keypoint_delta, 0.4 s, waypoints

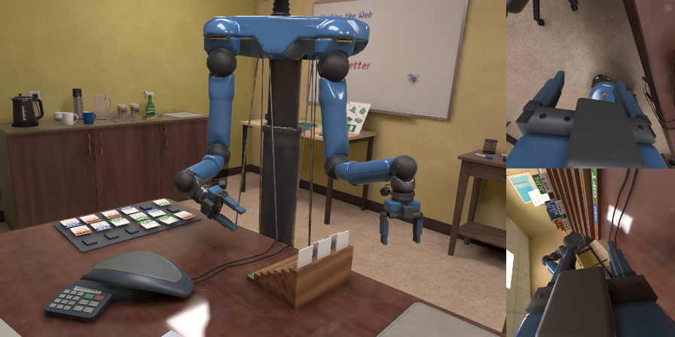R -35 483 1205, 80 40 -44, -32 92 24, 61. L 471 511 1152, 5 99 -9, -99 4 -11, 94. Base. Camera 598, 1 25 97, 100 -3 0

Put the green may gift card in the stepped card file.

R425488566503573548440537486 L500500500 B500500500
